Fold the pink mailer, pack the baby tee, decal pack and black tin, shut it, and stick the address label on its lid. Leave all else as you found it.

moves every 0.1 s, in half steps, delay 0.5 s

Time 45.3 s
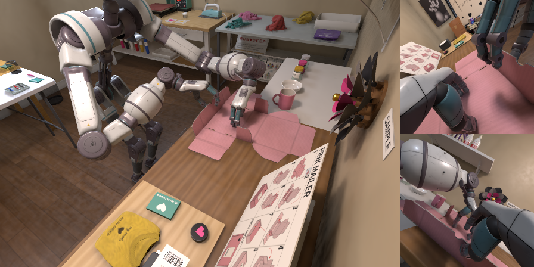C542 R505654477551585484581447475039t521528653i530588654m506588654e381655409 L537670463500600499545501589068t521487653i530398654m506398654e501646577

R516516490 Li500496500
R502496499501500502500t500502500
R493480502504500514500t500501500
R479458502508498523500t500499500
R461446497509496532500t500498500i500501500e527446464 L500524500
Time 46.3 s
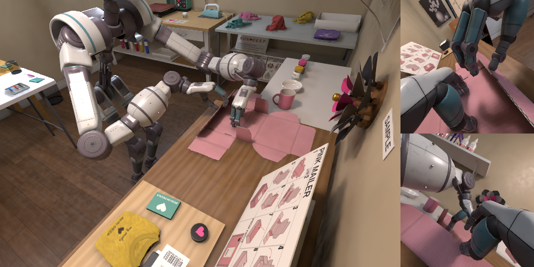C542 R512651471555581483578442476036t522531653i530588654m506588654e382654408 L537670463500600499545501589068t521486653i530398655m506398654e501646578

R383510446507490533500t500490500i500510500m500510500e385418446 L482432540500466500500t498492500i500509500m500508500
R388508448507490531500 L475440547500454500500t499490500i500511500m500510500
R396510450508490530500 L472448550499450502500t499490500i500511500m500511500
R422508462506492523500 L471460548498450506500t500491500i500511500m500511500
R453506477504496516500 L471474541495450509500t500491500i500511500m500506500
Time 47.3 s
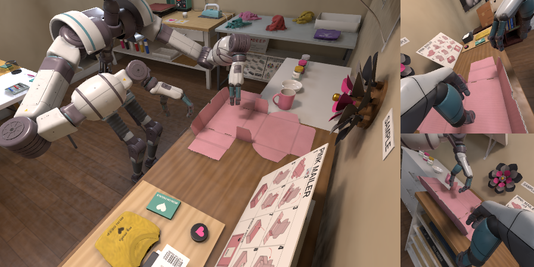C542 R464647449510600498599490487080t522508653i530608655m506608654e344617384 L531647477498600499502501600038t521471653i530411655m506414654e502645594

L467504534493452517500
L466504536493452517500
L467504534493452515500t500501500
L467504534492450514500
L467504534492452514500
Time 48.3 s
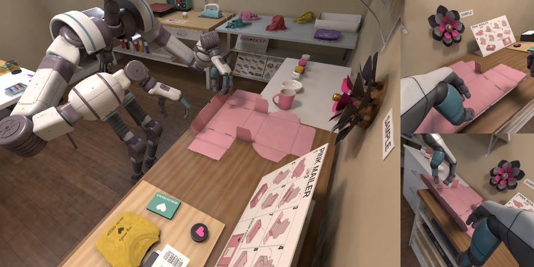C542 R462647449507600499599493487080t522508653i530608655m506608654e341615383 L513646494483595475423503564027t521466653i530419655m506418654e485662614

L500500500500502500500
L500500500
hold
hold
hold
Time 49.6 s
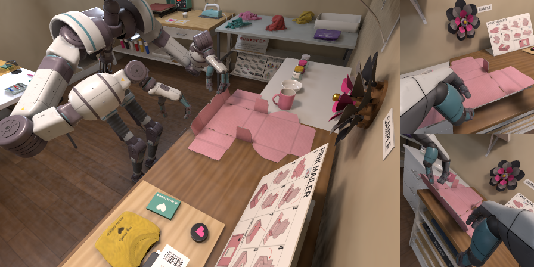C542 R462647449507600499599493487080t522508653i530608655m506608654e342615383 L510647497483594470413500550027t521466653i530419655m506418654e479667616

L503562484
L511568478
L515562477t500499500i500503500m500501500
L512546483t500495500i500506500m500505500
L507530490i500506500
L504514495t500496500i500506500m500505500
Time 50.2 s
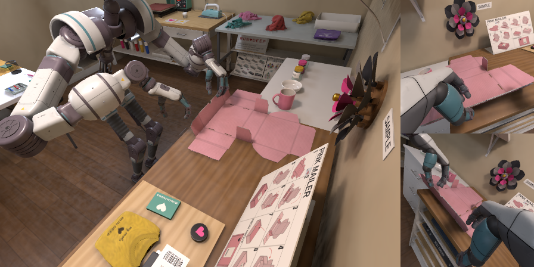C542 R462647449507600499599493487080t522508653i530608655m506608654e342615383 L509652496483594470413500550027t521466653i530419655m506418654e476669617

Lt500496500i500506500m500505500
Lt500496500i500506500m500505500
Lt500496500i500507499m500505500
R498502499 Lt500496500i500507499m500505500
R498508501 Lt500501500m500505500
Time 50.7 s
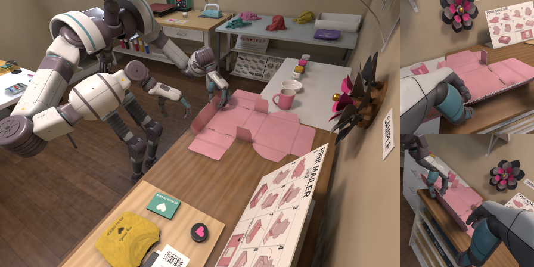C542 R462647448507600499599493487080t522508653i530608655m506608654e342615383 L511665492483594470413500550022t522463653i530422655m506421654e471673617

R495528503 Lt500499500i500501500m500501500
R495552503 Lt501490497i500505498m500502498
R499572502 Lt502479493i500511495m500504497
R507578498 L500502500t503474490i499516493m501508496
R519564491 L500506500t502478491
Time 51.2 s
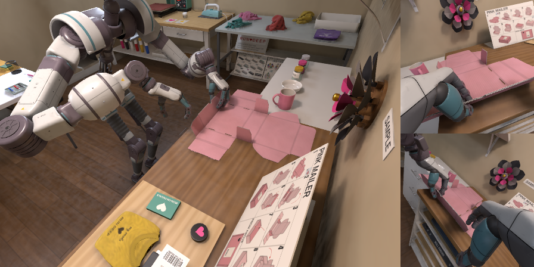C542 R462647449507600499599493487080t522508653i530608655m506608654e341615383 L511666491483594470413500550007t522457653i530432655m506429655e471673617

R534540483e511518503 L500508500t502478492i499516493m501508497
R545520476501500498500e522510503 Lm500507497
R552506474501500496500e525510501
R554494479505500497500e529510500
R555486485511500497500
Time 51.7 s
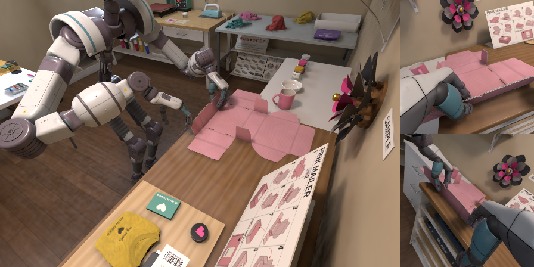C542 R462661449507600499599493487080t522508653i530608655m506608654e339620385 L511666491483594470413501550000t522453652i530435654m506431654e471673617

R556482496515502498500
R553482510519506499500
R549484523519510499500i500501500
R542486534518512501500
R535488544518512503500
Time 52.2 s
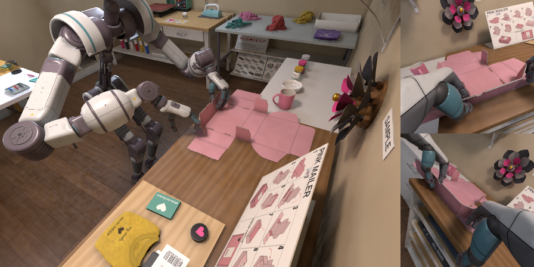C542 R473666444508600500599492487080t522508653i530608655m506608654e344623386 L512666491484594470413501550000t522452652i529435654m506431654e470673617

R529488550517512505500
R519494554513510504500
R511498555510510503500i501501500e538522513
R496506555506510500500
R488508553504508499500
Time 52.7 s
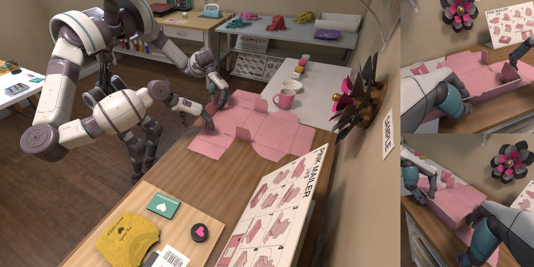C542 R485662448509598515598494480080t522507653i530608655m506608654e355629388 L512666491484594470413501550000t522452652i529435654m506432654e470673617

R484502541502506501500
R486488525500504500500 L500506500
R490458505 L500492500501498502500
R494434486498498499500i500499500 L500474500
R503428463495488496500 L499452498502498501500
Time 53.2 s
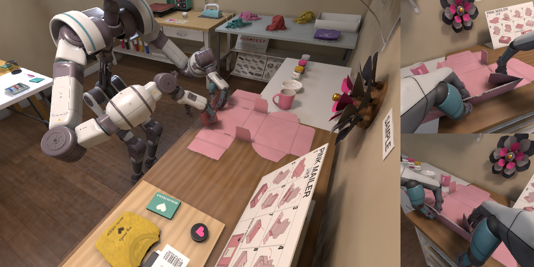C542 R489660462508596525595500470080t522507653i530609655m506608654e366635392 L511666491484594470413501550000t522452652i529435654m506432654e470673617

R512442445491476495500 L497442497500496500500
R522464425486462490500i500498500 L495444496
R531478411481454486500 L496456499
R533488403480450484500i500499500e459452475 L498474499502498501500
R535488404482450484500e468456480
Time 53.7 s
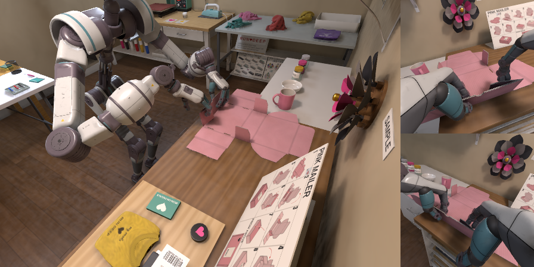C542 R486655467510596526594500466081t522507653i530610655m506608654e368635392 L511665491483594470413500549000t521452652i529435654m506432654e471673616

R533490405482450484500
R531492409484450483500
R518506418490448484500
R504518430498448485500 Lt502480492i500517492
R493528441505448485500
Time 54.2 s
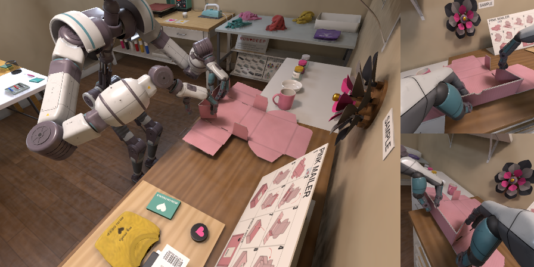C542 R492644447512598516599488500080t522507653i530608655m506608654e361623386 L511652491484594469412500547000t521451652i529435654m506431654e477670610

R486534450508448486500
R484538456512446487500
R484540457512446489500
R486542462509452490500
R490544470509462492500
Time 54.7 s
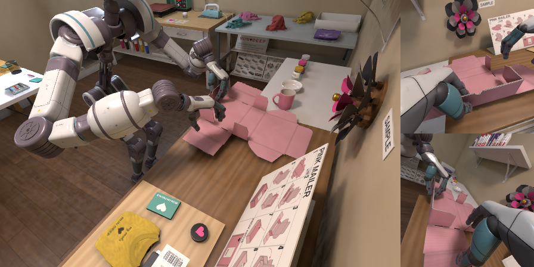C542 R498644425519597512586477545080t522507653i530608655m506608654e358618384 L511652491484594470412500547000t521452652i529435654m506431654e477670610

R494550484505476497500
R497554495e514516508
R498546499e503508503
R498534499
R500518500 L500498500
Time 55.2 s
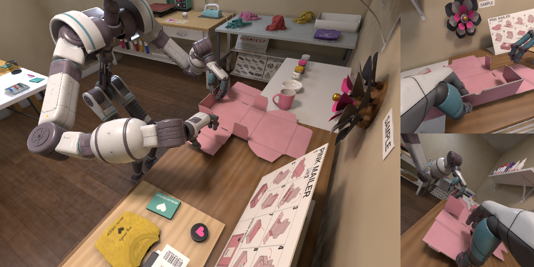C542 R494653414522593531554462575080t522507653i530608655m506608654e362627388 L511652491484594470412500547000t521452652i528435654m506431654e477670610

R499508502
hold
hold
R497500511
R493500523
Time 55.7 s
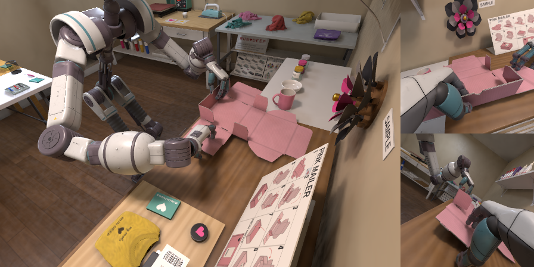C542 R493664412520591535545459579080t522507653i530608655m506608654e366631390 L511652491484594470412500547000t521452652i528435654m506431654e477670610

R488500538 L500502500
R484500545 L500508500
R485500542 L500526500
R489500528 L500546500
R498498514 L500560500
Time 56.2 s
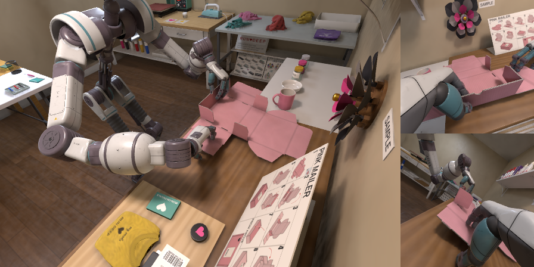C542 R493665413520592535546460579080t522507653i530608655m506608654e366632390 L511652491484594470412500547000t521452652i528435654m506431654e477670610

R502492507501502498500t500501500i500498500m500498500 L500562500
R507470506501506498500i500495500m500495500 L500548500
R509446511500510500500i500495500e495478488 L500528500e489502516
R515428519500510500500i500495500m500495500e504472487 L500512500
R519422527i500495500m500495500e514472488
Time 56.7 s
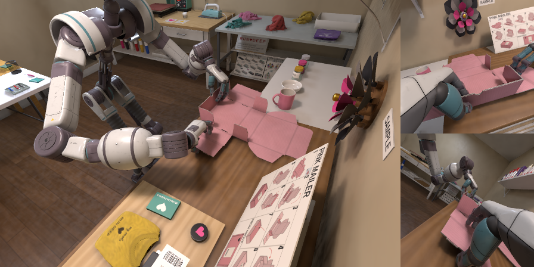C542 R490665422520592535546460580080t522507653i530608655m506608654e361633390 L511657491484594470412500547000t521452652i528435654m506431654e475672612

R525424537i500495500m500495500
R529426544i500495500m500495500
R534438554i500495500m500495500
R538446562i500495500m500495500
R543456565i500495500m500495500
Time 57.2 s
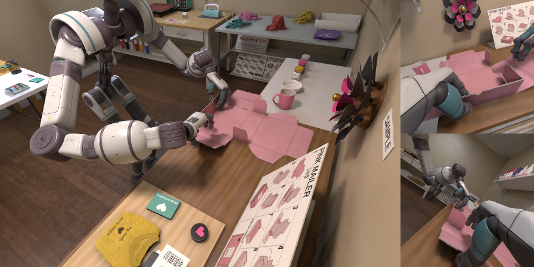C542 R492655425522592533550460577075t522507653i530603655m506603654e361629389 L511666491484594469412501547000t521452652i528435654m506431654e470674616

R546466570t500506501i500499500m500500499e554494508
R547484573499500502500t501514500i500495499m500499499
R545498572497502503500t501524499i500490498m500496499
R544516570493502504500t502527497i499485497m500493499
R543528565488500507500t501517498i499491498m500495499
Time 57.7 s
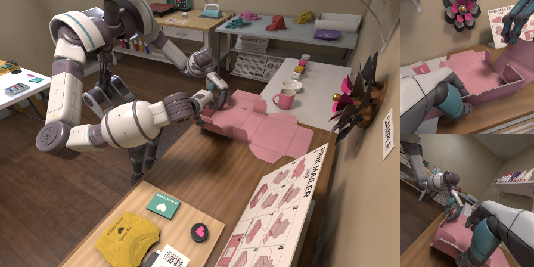C542 R499638437522592533550460577068t521507653i530595655m506596655e370626388 L511666491484594469412501547000t521452652i528435653m506432653e470674616

R538542560485500508500t501513498i500490499m500490499
R534554552484500510500t499491502i501512503m500504502e551496517
R526562539484500512500t498488502m500505502
R520564529484500510500t498486502i500513502
R521550527485500508500t499490501
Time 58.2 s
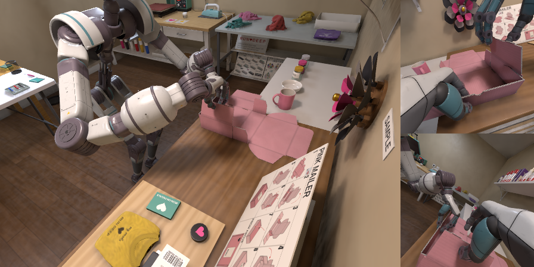C542 R510634455520593530552464577039t522527653i530583653m506590653e385625391 L511666491484594469412501547000t521452652i528435653m506432653e470674616

R528532533487500509500t499493500
R539522549487500509500
R549520559487500509500i500502500m500502500 L500508500t502485495i501513495m500505498
R546520547490500505500t499499500i500504500m500505500 L500506500t501495498i501504498m500502499
R535518521493500502500t500501500m500504500 L500502500t499500500i500499500m500499500
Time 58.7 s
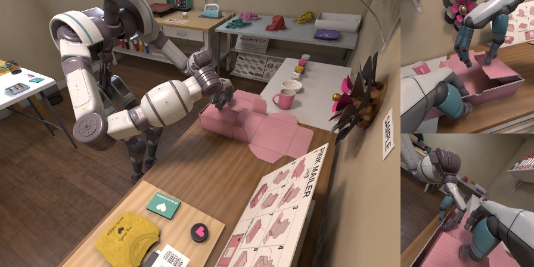C542 R517647467511598517554480582045t522525653i530591655m506591655e399625396 L511666491484594469412501547000t521452652i528435653m506432653e470674616

R519520487493498494500t501499500i500505500m500505500e506496502 L500500500t499500500
R508524461489496488500t501497500i500507500m500507500 Lt499500500i499499500m500499500
R501534435484494483500t501494500i500509500m500509500 Li499499500m500499500
R496542424479492479500t500494500i500507500 L501498498t500502499i499496500m500497500
R498548437484494483500 L500492500t501507499i500489500m500492500
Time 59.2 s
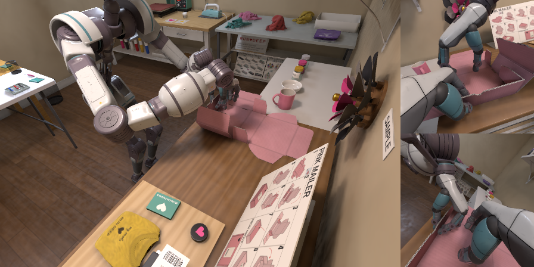C542 R525652477503600506555494583054t521517653i530593655m506592655e415623404 L511666491484594469412500547000t521452652i529435654m506432653e470674616

R501550461491496489500 L501478504t501513500i501486501m500488501
R505546483495498494500 L503448511t501511501m500491501
R506536493 L507422519500502500500t500505501i501494501
R502526499 L514416523503510497500i501498500
R501520498 L520428523508518494500
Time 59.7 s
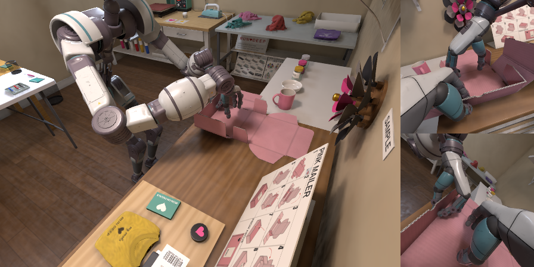C542 R529659468511599496552498586069t522513654i530603655m506603655e411623402 L511666491484594470412500547003t520455653i528433654m506430654e471674616

R501522498 L533454522512530489500
Ri501501500 L540476520515540486500
L546488520518546482500
L546490520518548482500
R501520496 L544490520518548482500
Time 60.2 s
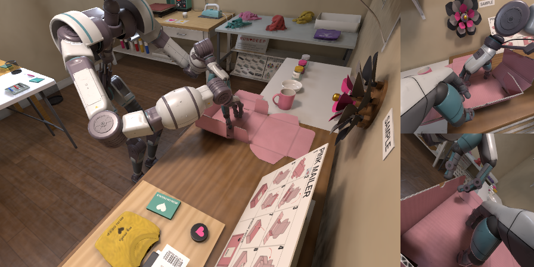C542 R530669461519598490549499587073t521511653i530604655m506605655e407627401 L512652494484594470413501549028t521467653i529419655m506418654e477669614

Ri501502501 L545490518515548484500
Rt501501500 L551490511512548487500
L558494501509548490500
L569498485506550493500
Ri501502500 L577502473502552499500
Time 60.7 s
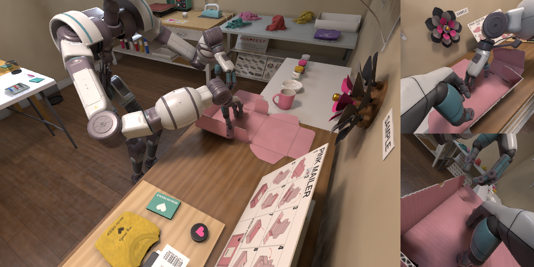C542 R530670461519598491549499587074t521510653i529604654m506605655e407627402 L521645501491599488435503576027t521466653i530418654m506418654e489656619

L581502468500552500500
L581502466500552500500
L580504462500554500500
L581508453500554500500
Ri501503501 L579514438500556500500
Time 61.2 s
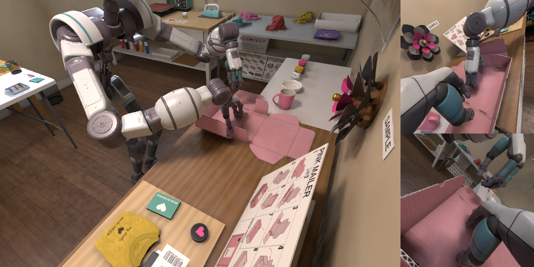C542 R530670461519598491549498587074t521510653i530605655m506605655e406627401 L533642503500600499469500595027t521466653i530418654m506418654e498645619

L576518427501554498500
L562518433501544498500
Ri501503500 L547514449501532498500
L526510475501518498500
hold
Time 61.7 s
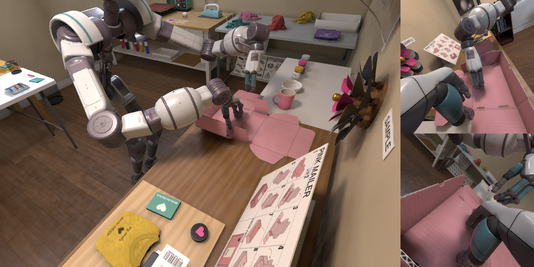C542 R530670461519598491549499587074t521510653i530605654m506605655e407627401 L555643494499600500520500598027t521466653i530418654m506418654e508635601

hold
hold
Rt500500499
Ri501503500
L505504497
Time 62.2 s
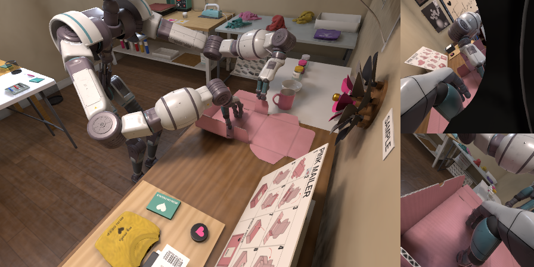C542 R530670460519598491549498587073t522511653i530606655m506605655e406627401 L569646480499600499553501585027t521466653i530418654m506418654e513622576

L507506498
Rt500500501
hold
L502502499
Rt499500501
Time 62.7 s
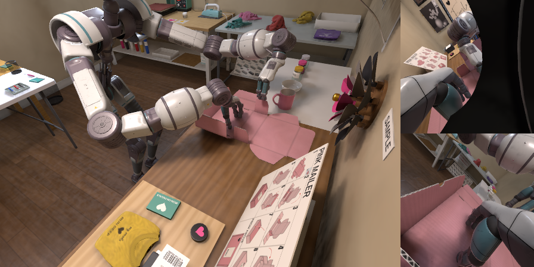C542 R530670461519598491549498587074t522510653i530605655m506605655e406627401 L569646480500600499553501585027t521466653i530418654m506418654e513622576

L506508495
L511520491502502501500
L514540488502504501500
L512560487
L507568492t500497500i500503500m500503500
